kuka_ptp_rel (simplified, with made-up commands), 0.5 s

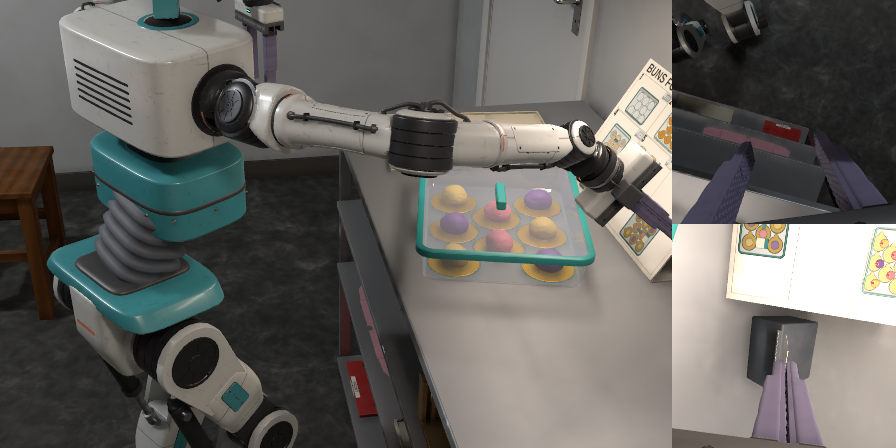R joints -31 100 14 83 -119 35 -36, 546 -702 150, 63 -43 -65, 54 -36 76, 0. L joints 96 47 -79 109 100 -103 54, 419 199 198, 0 0 -100, 17 98 0, 66. Torso joints 332. Base. Camera -748 -1277 901, 60 63 -49, 73 -69 0

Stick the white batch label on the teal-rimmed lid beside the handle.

R: PTP_REL {A1 9.86, A2 -8.35, A3 -2.07, A4 28.01, A5 -20.94, A6 28.14, A7 23.03}
R: GRIP(0.4)
